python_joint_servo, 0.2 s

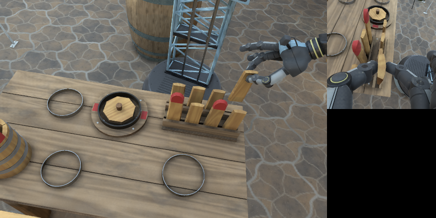R joints -30 46 27 102 128 -81 64, 537 330 1050, 18 -68 -71, -94 -34 9, 9, tips 0 -17 175, 30 96 176, 0 15 177, -30 96 175. Torso joints 620. Base. Camera 1201 246 1630, -56 -18 -81, -39 92 7
arm.servo_j([-0.531, 0.806, 0.478, 1.781, 2.234, -1.418, 1.119])
arm.gripper.move(0.009)
arm.move_thumb(0.000, -0.017, 0.175)
arm.move_index(0.030, 0.096, 0.176)
arm.move_middle(0.000, 0.015, 0.177)
arm.move_ring(-0.030, 0.096, 0.175)
torso.move(0.620)
base.move(0.000, 0.000, 0.000)

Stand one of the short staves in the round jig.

arm.servo_j([-0.477, 0.695, 0.568, 1.876, 2.136, -1.412, 1.005])
arm.gripper.move(0.000)
arm.move_thumb(0.000, 0.002, 0.167)
arm.move_index(0.030, 0.095, 0.176)
arm.move_middle(0.000, -0.014, 0.163)
arm.move_ring(-0.030, 0.094, 0.176)
torso.move(0.621)
